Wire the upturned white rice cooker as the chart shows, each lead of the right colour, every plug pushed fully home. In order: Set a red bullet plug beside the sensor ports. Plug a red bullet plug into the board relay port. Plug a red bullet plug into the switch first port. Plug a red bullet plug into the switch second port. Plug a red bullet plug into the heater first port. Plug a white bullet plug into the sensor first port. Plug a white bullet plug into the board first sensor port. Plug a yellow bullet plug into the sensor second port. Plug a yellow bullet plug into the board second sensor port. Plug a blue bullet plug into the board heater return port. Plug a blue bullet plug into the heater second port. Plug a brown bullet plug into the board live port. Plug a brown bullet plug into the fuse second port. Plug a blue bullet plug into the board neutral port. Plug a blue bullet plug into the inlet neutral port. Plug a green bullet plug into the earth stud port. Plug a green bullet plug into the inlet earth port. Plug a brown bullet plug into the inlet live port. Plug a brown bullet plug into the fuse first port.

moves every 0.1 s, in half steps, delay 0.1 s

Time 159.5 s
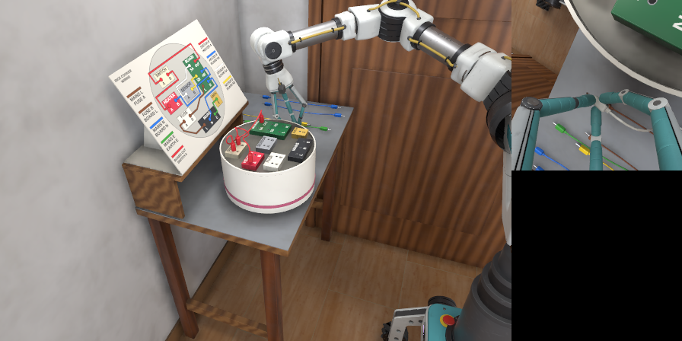C538 R524672533529596494413529540007t500492698i510505699m490504698e594590533

R435392504550520534500
R451388500549520536500
R476394490547520537500e530442493
R499404478546520539500
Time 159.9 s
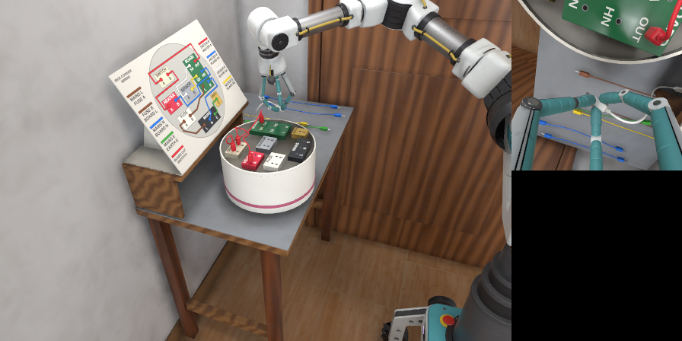C538 R512656536512597520416499555007t500492698i510505699m490505698e595580530

R523418468545520543500
R540430456542518544500
R551442441540518545500t500505499i481495493
R557454426539516547500e542472506
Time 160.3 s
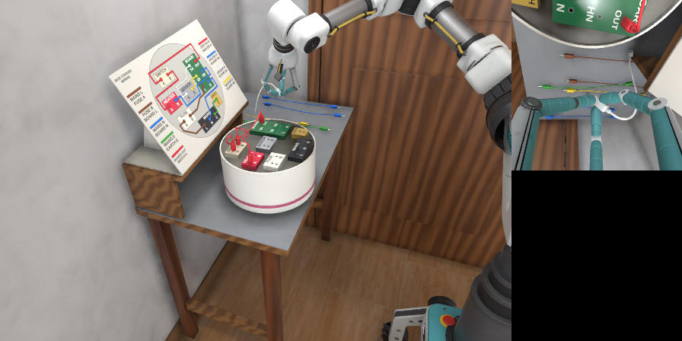C538 R513640533491588547429461559007t500492698i510505699m490505698e603572531

R553470410539516547500t500504498
R549486398537514548500m520496492
R534500391534512549500
R514508389531510551500t500504499i481496493m519496493e427484448
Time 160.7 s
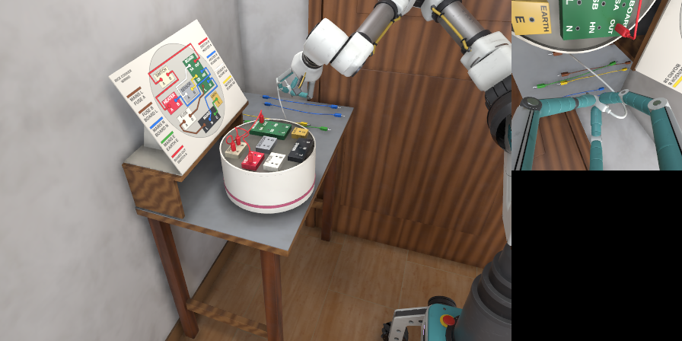C538 R521634520474570566449432552007t500491697i510505699m491505698e608567531

R485508389526508547500e402488429
R457506390521506539500e388490412
R436504396513504525500e393498411
R425502403e408488404
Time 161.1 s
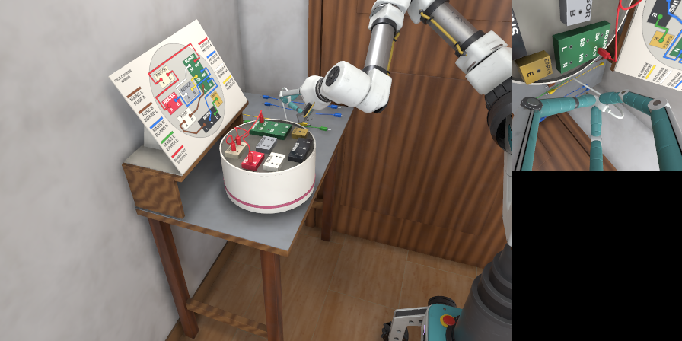C538 R518635505463553576468415543007t500491698i510505699m490505698e594564520

R430506413t500503499e429478404
R440512423e440486414
R455532434m519497493
R466552444i480496492
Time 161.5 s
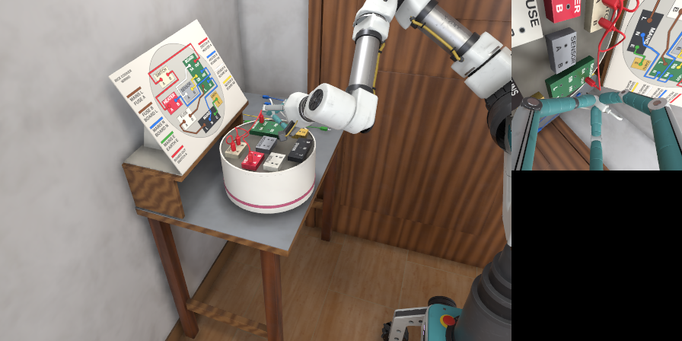C538 R506636491461548578474413541007t500491698i510505699m490504698e579561503

R472562457
R479558468
R488540479
R495520490m520497493
